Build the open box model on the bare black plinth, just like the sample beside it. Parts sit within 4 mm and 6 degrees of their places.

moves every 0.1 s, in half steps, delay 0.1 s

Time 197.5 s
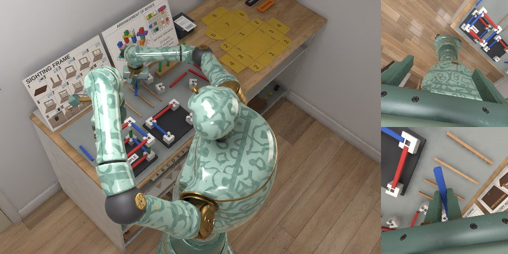C556 R473858539501600500400501497011e545796539 L470737398500600500527500596110e492711335

B474462522
B474463522
B474463522
B474463522
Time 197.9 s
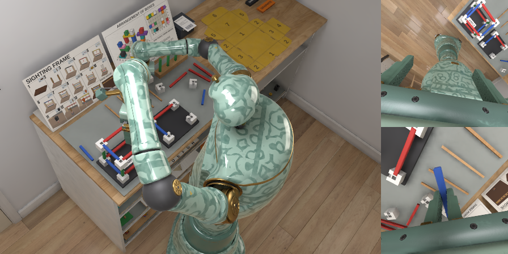C556 R479858546501600500400501490011e551796551 L486737405500600500520500598110e512711344

B474462523
B475463522
B475463521
B476465520
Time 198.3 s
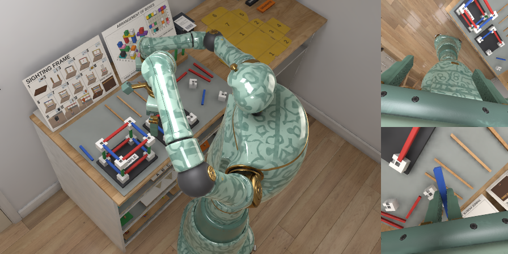C556 R485858553501600500401501484011e556796563 L502737414500600500513500599110e532711354

B476466521
B477468520
B477468519
B478469518
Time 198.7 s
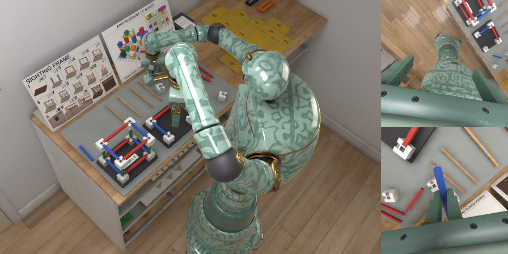C556 R490858560501600500403501477011e560796574 L516737422500600500507500600110e549711364

B480471517
B482473516
B482475515
B484477514
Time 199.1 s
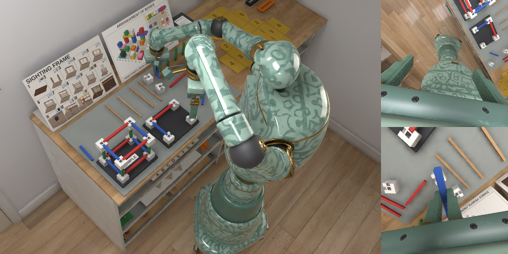C556 R494858567501600500404501472011e563796584 L527737430500600500502500600110e562711374

B485479512
B487481511
B488483510
B490486509
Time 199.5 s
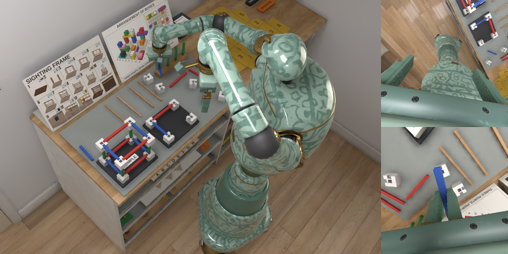C556 R496858571501600500405501469011e565796591 L534737436500600500498500600110e571711380

B491488507
B493491505
B495493504
B497495503
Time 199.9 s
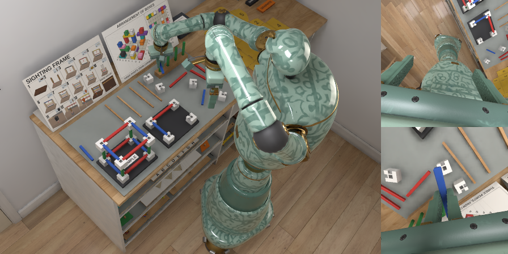C556 R498858574501600500406501467011e566796594 L539737439500600500496500600110e576711384

hold
hold
L501500497
hold
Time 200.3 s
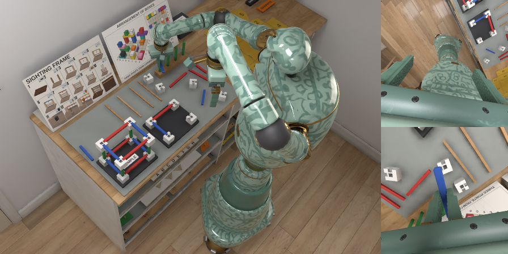C556 R498858574501600500406501467011e566796595 L539737440500600500496500600110e577711385

hold
hold
hold
hold
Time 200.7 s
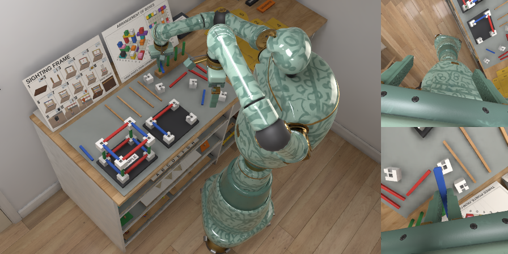C556 R498858574501600500406501467011e566796595 L539737440500600500496500600110e577711384

R508482490500496500500
R516472476500490500500
R531488455500484500500
R546514433500480500500
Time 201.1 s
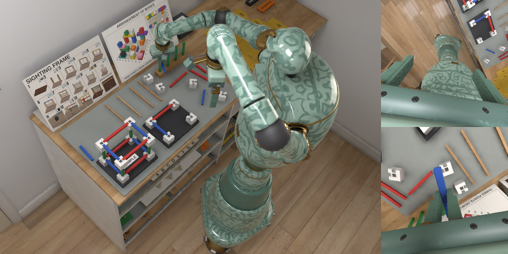C556 R501855569500600500408501460011e567795596 L539737439500600500496500600110e577711384

R551534425500480500500
R549542426499480498500
R549544426499478498500
R548544429500478500500
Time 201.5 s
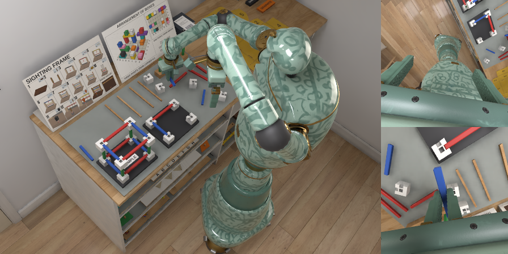C556 R512864552501600501416501446011e569799595 L539738439500600500496500600110e577711384

R549546426498478501500
R548546429498478501500
R548548429500478500500
R544548434500480500500
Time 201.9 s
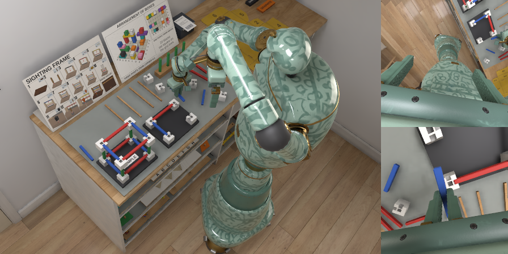C556 R523874536500600500427500432011e568807591 L539737439500600500496500600110e577711384

R530546454500484500500
R518542475500488500500
R506524491
hold
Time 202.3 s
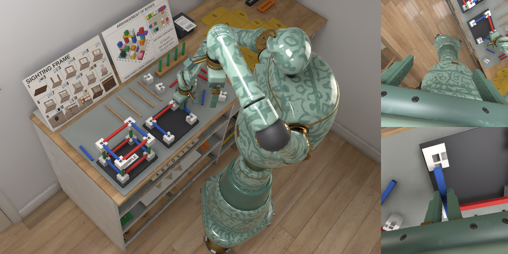C556 R528883530500600500433500426011e568812587 L539737439500600500496500600110e577711384

hold
hold
hold
R500508500
R500514500
